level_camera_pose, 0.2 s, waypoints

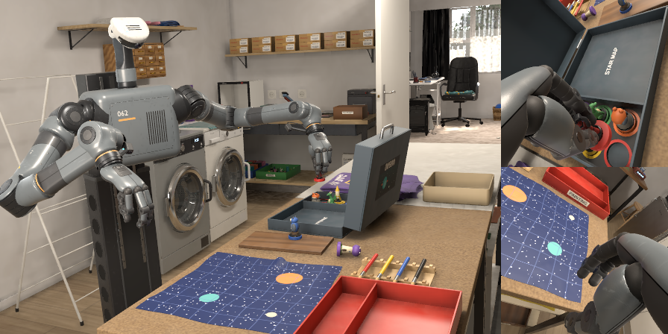R -296 369 1303, -1 100 0, 75 0 -67, 46, tips 17 15 123, 26 78 125, 6 78 124, -13 40 67. L 222 419 1982, 1 100 -1, -27 1 96, 6, tips 16 -34 124, 24 -55 125, 6 -58 124, -13 -42 56. Base. Camera 546, -1 19 98, 100 5 0
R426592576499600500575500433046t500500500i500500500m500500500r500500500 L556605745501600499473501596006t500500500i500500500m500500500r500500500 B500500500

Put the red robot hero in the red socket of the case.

Rr500500499 L556612748501600500472501596000t502489497i499507497m500504499
